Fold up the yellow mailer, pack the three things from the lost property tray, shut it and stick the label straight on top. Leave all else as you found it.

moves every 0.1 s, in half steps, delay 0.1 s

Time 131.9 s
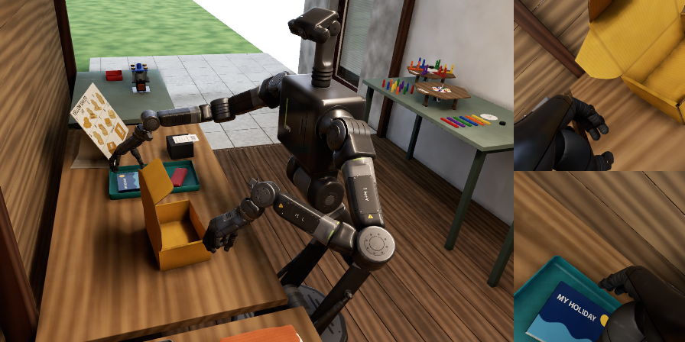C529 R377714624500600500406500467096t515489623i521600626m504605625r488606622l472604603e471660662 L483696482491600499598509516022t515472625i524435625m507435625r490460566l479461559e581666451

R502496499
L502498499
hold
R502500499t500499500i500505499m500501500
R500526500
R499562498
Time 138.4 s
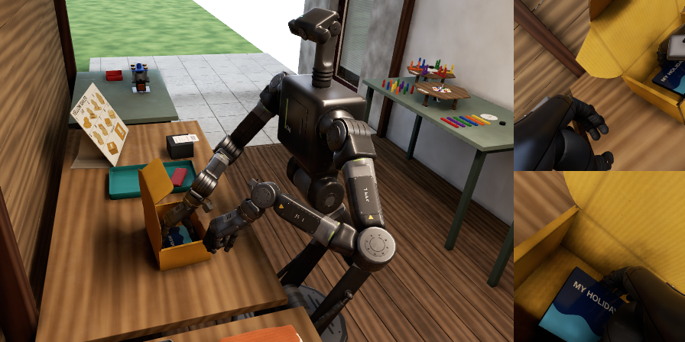C529 R442730530500600500408500460090t515495624i521601625m504601626r488601622l472597606e480685618 L483696482491600499598509516022t515472625i524435625m507435625r490460566l479461559e581666451

hold
Rt500517502i499492502m500497500r500496501
Rt500506501i500497501m500499500r500499500
Rt500499500i501500500m500501500r500501500
Rt500499500i501501500m500501500r500501500l500501499
Rt500498500i500501500m500502500r500502500l500502499
Rt500499500i500502500m500503500r500503500l500503499
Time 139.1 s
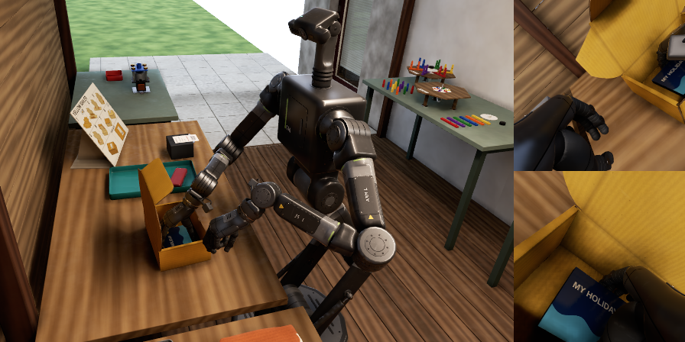C529 R442730530500600500408500460095t515493624i521603625m504602625r488602621l472596606e480685618 L483696482491600499598509516022t515472625i524435625m507435625r490460566l479461559e581666451

Rt500494499i500504499m500506499r500505500l500507497
Ri500503499m500503500l500507496
Rt500496499i500501500r500502500l500505497
hold
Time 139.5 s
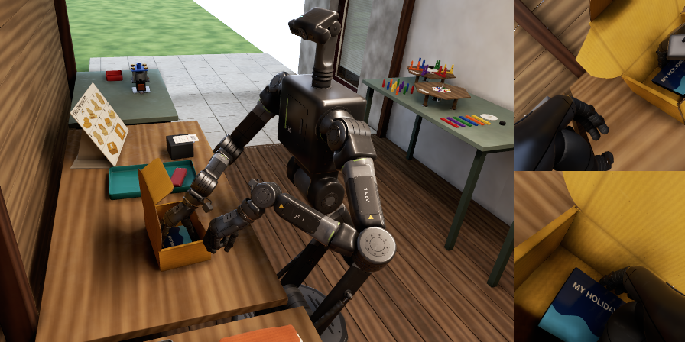C529 R442729530500600500408500460096t515488623i521607624m504607625r488607621l472601604e480685618 L483696482491600499598509516022t515472625i524435625m507435625r490460566l479461559e581666451

hold
hold
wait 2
R500448503
R501400504
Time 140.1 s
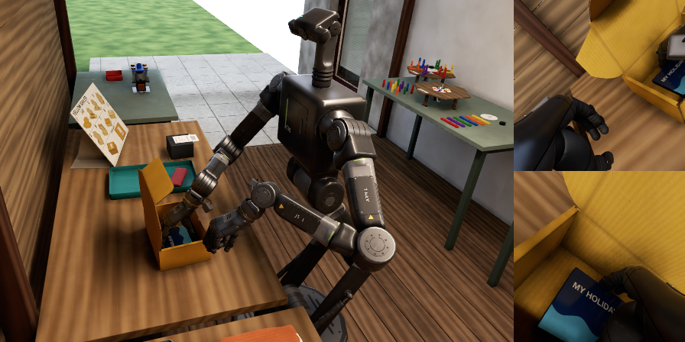C529 R442730530500600500408500460096t515487623i521604625m504607625r488607621l473602604e480685618 L483696482491600499598509516022t515472625i524435625m507435625r490460566l479461559e581666451

R496370515498502501500e464468499
R493384533500508500500e464468509
R480424570500512500500
R477466595502514499500
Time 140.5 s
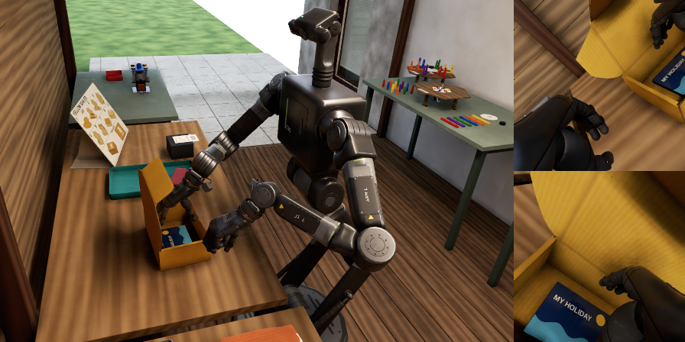C529 R442709533500600499407499462096t515487623i521604625m504607625r488607621l473602604e474680619 L483696482491600499598509516022t515472625i524435625m507435625r490460566l479461559e581666451

R481492577
R492498536500504500500
hold
hold
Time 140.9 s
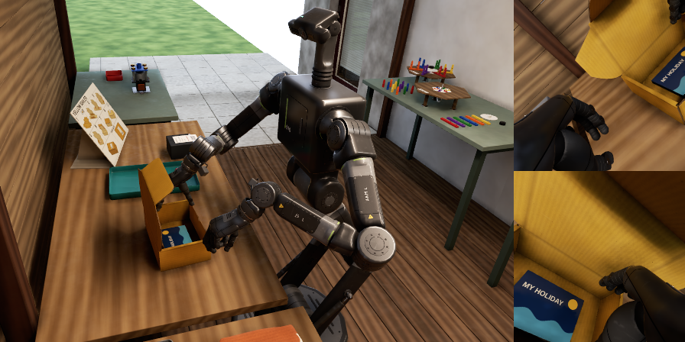C529 R438704546500600500405500468096t515487623i521604625m504607625r488607621l473602604e474679629 L483696482491600499598509516022t515472625i524435625m507435625r490460566l479461559e581666451

hold
hold
hold
Rr500498500
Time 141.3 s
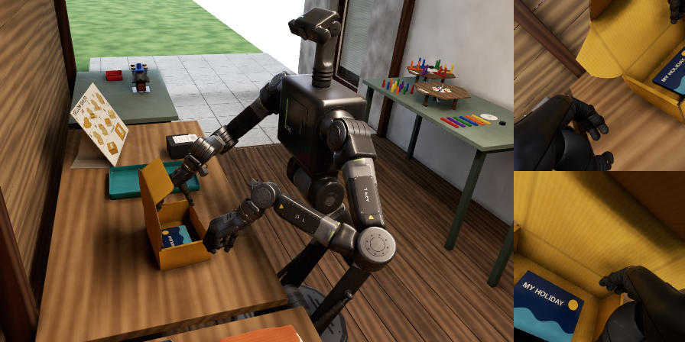C529 R439705546500600500405500468096t515487623i521604625m504607625r488607621l473602604e474679629 L483696482491600499598509516022t515472625i524435625m507435625r490460566l479461559e581666451

Ri501502500r500480501l500496502
Ri502502500m501500500r501448487l503465504
Rm502500500r502437458l506441485
Rr502455447l506445460
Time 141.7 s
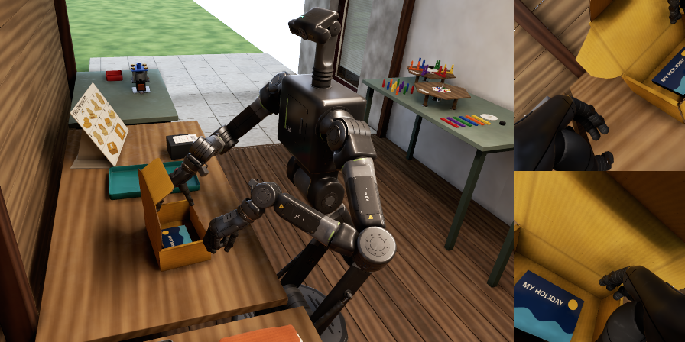C529 R438705546500600500405500468096t515487623i522606624m504607625r488585622l473593608e474679629 L483696482491600499598509516022t515472625i524435625m507435625r490460566l479461559e581666451

Ri501500500r501484458l502471453
Rr501499481l501494472
Rl500501488
R497498510t500503501i500497501m500497500l501501496
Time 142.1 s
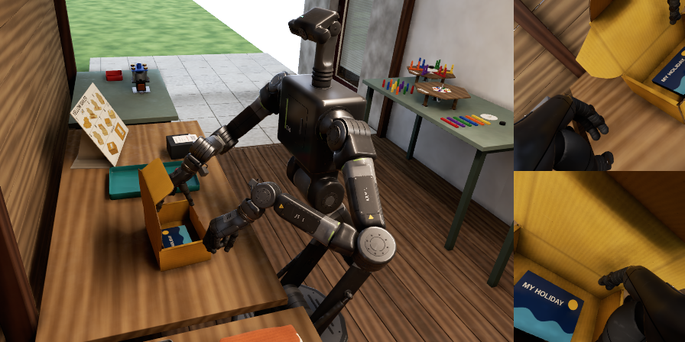C529 R439705546500600500405500468096t515487623i524605625m506607625r490541568l478538564e474679629 L483696482491600499598509516022t515472625i524435625m507435625r490460566l479461559e581666451

R487500550500506500500t500508502i500491501m500491500r500500499
R475504596500512500500t500512502i500488501m500488500
R470508626500516500500t500511501i500490500m500488500e515488609
R472508632500516500500t500503500i500503499m500499500l500500499e520480613
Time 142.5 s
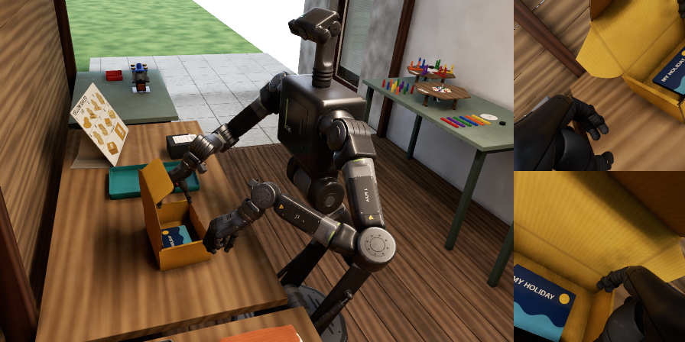C529 R436705554500600500404500472088t515495625i523596626m506599625r490540566l479539560e475679637 L483696482491600499598509516022t515472625i524435625m507435625r490460566l479461559e581666451

R475510629500516500500t500509500i500499500m500497500r500500498l500500498e525474609
R478512627500516500500t500501500m500498500r500499500l500499500
R481514627500516500500t500502500i500496500r500500501
R482512629502516499500t500502500i500499500m500498500r500500501
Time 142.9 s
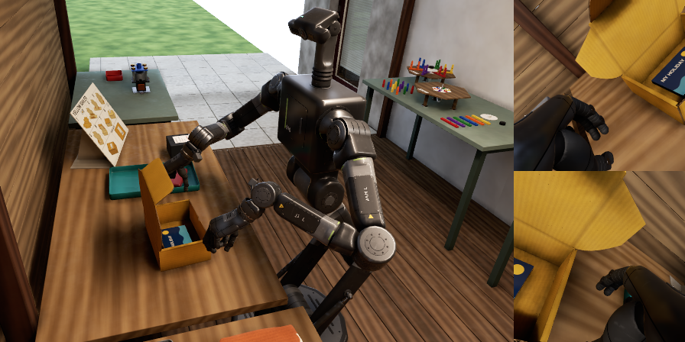C529 R431707580500600500402499483075t515504625i523593626m506593625r490540565l479539559e480674659 L483696482491600499598509516022t515472625i524435625m507435625r490460566l479461559e581666451

R482512626502516499500t500511500i500496500m500495500r500501498l500501498
R482514629500516500500t500498500i500501500m500499500r500500499l500501500
R484514628500516500500t500505500i500496500m500496500r500500499l500501499e539424588
R482514629500516500500t499494499i500502499m500502500r500500501l500500501
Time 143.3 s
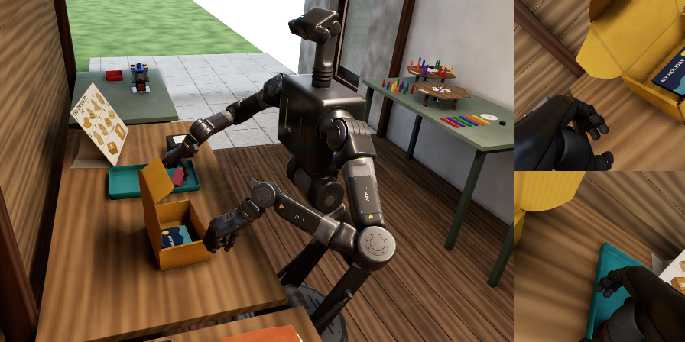C529 R429710605500600500400500493066t516509625i523590626m506589625r490540565l478539559e489665678 L483696482491600499598509516022t515472625i524435625m507435625r490460566l479461559e581666451

R482512626500516500500m500502500r500500501
R484512618500514500500t500495499i500502500
R488508577500510500500
R494502532
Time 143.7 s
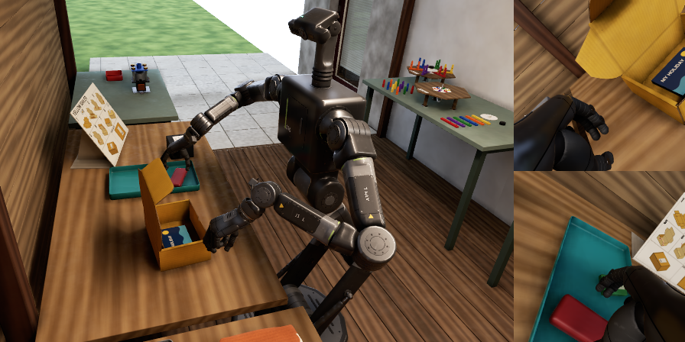C529 R426713631500600500400500504073t515503624i523591625m506591625r490540566l478539559e496647692 L484696482491600499598509516022t515472625i524435625m507435625r490460566l479461559e581666451

hold
R500498497
hold
hold
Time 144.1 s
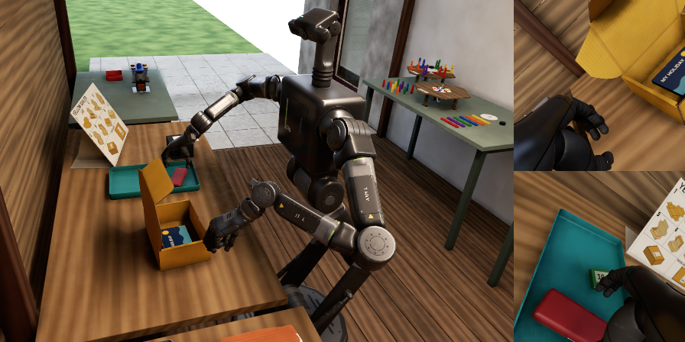C529 R425713635500600499400500506074t515502624i523591626m506591625r490540566l478539559e497644694 L484696482491600499598509516022t515472625i524435625m507435625r490460566l479461559e581666451

hold
R500500497
hold
R500500497
hold
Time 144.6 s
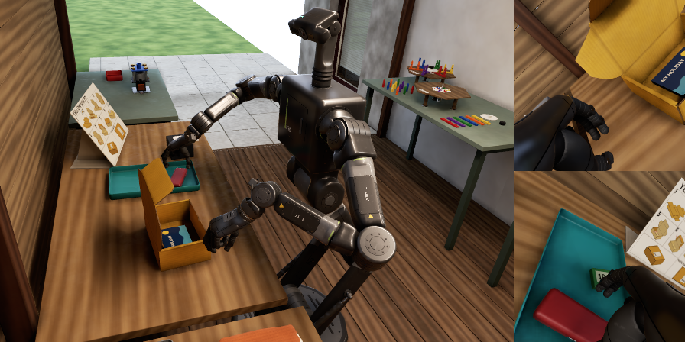C529 R425713634500600499400500506074t515502624i523591626m506591625r490540566l478539559e497644694 L484696482491600499598509516022t515472625i524435625m507435625r490460566l479461559e581666451

hold
R500518500t500501500
R498538501
R498552501
R498548501
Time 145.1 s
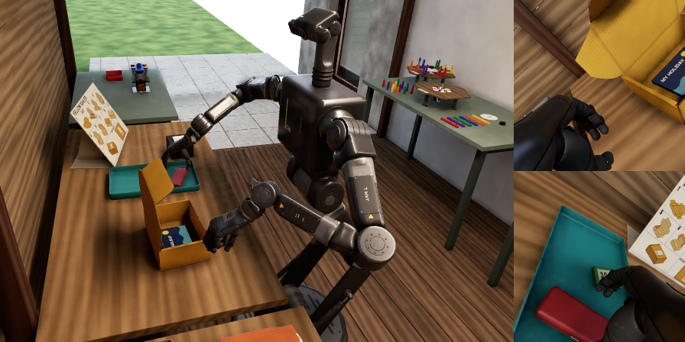C529 R425717635500600499400500506073t515503624i523591626m506591625r490540566l478539559e497647693 L484696482491600499598509516022t515472625i524435625m507435625r490460566l479461559e581666451

R500542500
R500532500
R500526500
R499524498
